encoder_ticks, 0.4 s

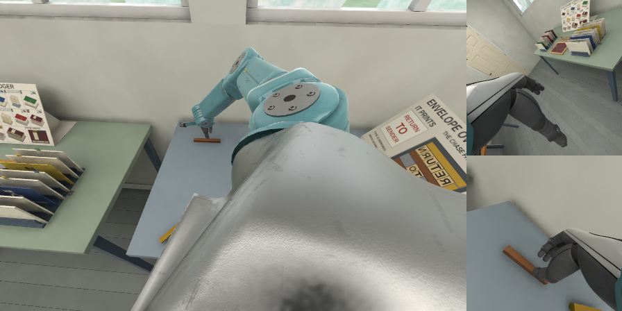R joints 65 65 -117 63 47 -40 113, 387 -645 55, 0 0 -100, 29 -96 0, 24, tips 15 27 124, 23 66 126, 6 66 125. L joints 34 50 -7 132 52 -107 37, 407 309 380, 0 0 -100, -100 0 0, 96, tips 15 12 123, 21 -106 124, 4 -106 125. Torso joints 495. Base. Head -70 51. Camera 48 -72 686, 22 -60 -77, -94 -34 0
2792,2785,722,2765,2586,1588,3332,24,15,27,124,23,66,126,6,66,125,2429,2619,1966,3552,2634,829,2469,96,15,12,123,21,-106,124,4,-106,125,495,0,0,2048,1253,2624

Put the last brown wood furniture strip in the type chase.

2732,2712,731,2654,2617,1635,3328,24,15,27,125,23,66,126,6,67,125,2429,2619,1967,3553,2634,829,2469,96,15,12,123,21,-106,124,4,-106,125,495,0,0,2048,1253,2624
